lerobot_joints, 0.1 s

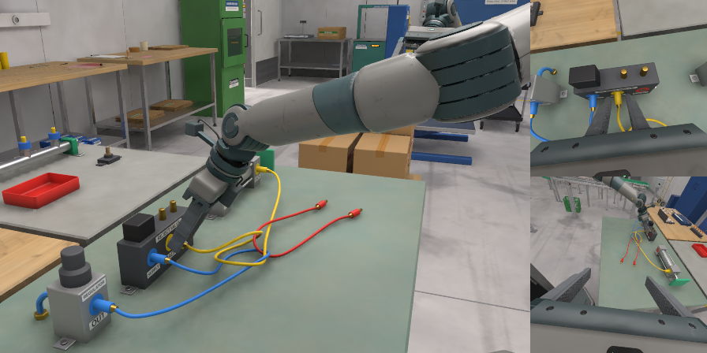R joints 38 37 -23 134 -87 85 -18, 441 -70 1148, 1 80 -60, 100 1 3, 128. L joints 56 71 -74 82 -116 44 32, 669 636 911, 51 11 -85, 21 -98 0, 34. Torso joints 815. Camera 132 1232 1310, 48 -81 -33, -86 -51 0
{"right_j1.pos": 37.9, "right_j2.pos": 36.9, "right_j3.pos": -23.0, "right_j4.pos": 134.0, "right_j5.pos": -87.1, "right_j6.pos": 85.0, "right_j7.pos": -18.3, "right_grip.pos": 100, "left_j1.pos": 55.9, "left_j2.pos": 71.1, "left_j3.pos": -74.4, "left_j4.pos": 82.0, "left_j5.pos": -115.8, "left_j6.pos": 43.6, "left_j7.pos": 32.5, "left_grip.pos": 27, "t1.pos": 814.5}

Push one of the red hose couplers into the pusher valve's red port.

{"right_j1.pos": 37.9, "right_j2.pos": 36.9, "right_j3.pos": -23.0, "right_j4.pos": 134.1, "right_j5.pos": -87.1, "right_j6.pos": 85.0, "right_j7.pos": -18.3, "right_grip.pos": 100, "left_j1.pos": 56.0, "left_j2.pos": 72.1, "left_j3.pos": -74.3, "left_j4.pos": 83.8, "left_j5.pos": -116.2, "left_j6.pos": 44.2, "left_j7.pos": 33.4, "left_grip.pos": 27, "t1.pos": 814.5}
